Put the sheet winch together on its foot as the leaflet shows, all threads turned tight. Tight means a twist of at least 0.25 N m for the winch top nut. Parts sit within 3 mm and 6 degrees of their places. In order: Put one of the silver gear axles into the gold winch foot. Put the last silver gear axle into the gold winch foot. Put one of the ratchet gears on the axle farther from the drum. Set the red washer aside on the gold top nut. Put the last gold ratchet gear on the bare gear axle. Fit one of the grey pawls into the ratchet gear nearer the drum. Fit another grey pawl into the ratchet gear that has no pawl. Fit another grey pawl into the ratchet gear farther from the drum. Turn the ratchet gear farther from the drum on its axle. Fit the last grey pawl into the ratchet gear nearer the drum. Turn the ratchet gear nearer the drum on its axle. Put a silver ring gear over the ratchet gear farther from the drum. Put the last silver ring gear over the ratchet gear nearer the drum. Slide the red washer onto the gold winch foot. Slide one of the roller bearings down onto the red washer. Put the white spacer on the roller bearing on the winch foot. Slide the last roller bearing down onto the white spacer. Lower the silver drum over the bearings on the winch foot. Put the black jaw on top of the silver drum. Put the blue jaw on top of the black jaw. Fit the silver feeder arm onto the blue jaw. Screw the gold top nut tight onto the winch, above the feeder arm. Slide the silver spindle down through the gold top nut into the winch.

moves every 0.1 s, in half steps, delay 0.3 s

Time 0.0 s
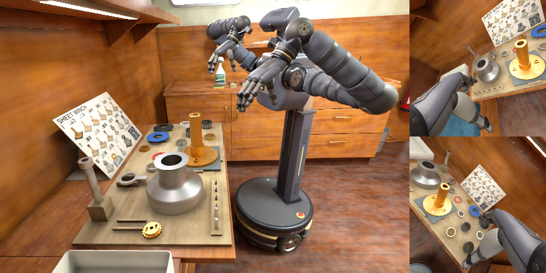C526 R524538515500600500404500474096t515488623i521606624m504606625r487607622l472604602e518494597 L541549407500600500596500526096t515512623i521394624m504394625r487393622l472396602e628548402

hold
B500500502
B500500508
B500500517
B500500527
L502500498 B500500535
B500500543
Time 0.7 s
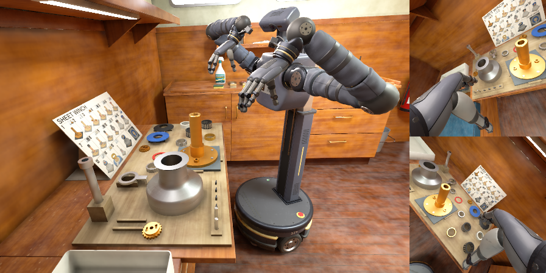C526 R524538513500600500404500471096t515488623i521606624m504606625r487607622l472604602e517494595 L544549406500600500596500529096t515512623i521394624m504394625r487393622l472396602e632548403

L502500498 B500500550
B500500556
R502500498 L502500500 B500500562
B500500568
